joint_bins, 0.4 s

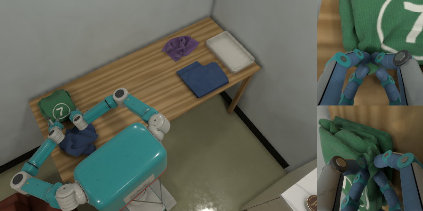R joints 78 14 -83 81 24 -80 -32, 577 17 838, 78 -4 -63, -35 80 -49, 11, tips 0 -9 121, 15 0 120, 0 15 119, -5 0 124. L joints 59 44 -66 103 -158 62 28, 591 147 837, 76 -15 -63, 33 -75 57, 7, tips 0 9 120, 9 0 122, 0 -11 120, -18 0 121. Torso joints 388. Base. Camera -362 79 2351, 36 -31 -88, -65 -76 0

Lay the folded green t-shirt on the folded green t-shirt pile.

128 129 129 130 130 126 127 82 128 123 128 132 128 128 128 132 129 116 128 130 128 129 128 131 130 129 128 85 128 133 128 134 128 129 128 122 129 124 128 129 128 128 128 128
